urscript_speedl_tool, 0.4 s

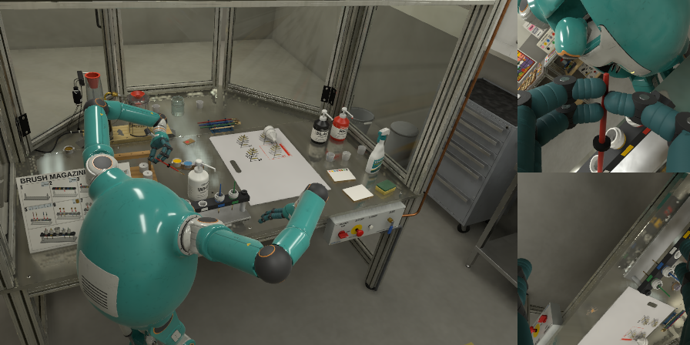R 181 991 1055, -31 91 26, -86 -39 34, 126, tips 0 -75 146, 12 74 147, -12 74 147. L -300 1036 1464, 18 24 -95, -73 69 3, 0, tips 0 9 129, 12 -7 131, -12 -7 130. Base. Camera 1334, 6 58 81, 99 -11 0

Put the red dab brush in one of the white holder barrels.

speedl(in_tool([0.000, 0.000, 0.000, 0.00, 0.00, 0.00]), a=5) # right
rq_move(0) # right
set_thumb([0.000, 0.000, 0.000]) # right
set_index([0.000, 0.000, 0.000]) # right
set_middle([0.000, 0.000, 0.000]) # right
speedl(in_tool([-0.011, -0.040, 0.041, 0.11, 0.19, -0.70]), a=5) # left
rq_move(255) # left
set_thumb([0.000, 0.000, 0.000]) # left
set_index([0.000, 0.000, 0.000]) # left
set_middle([0.000, 0.000, 0.000]) # left
set_base([0.000, 0.000, 0.000])
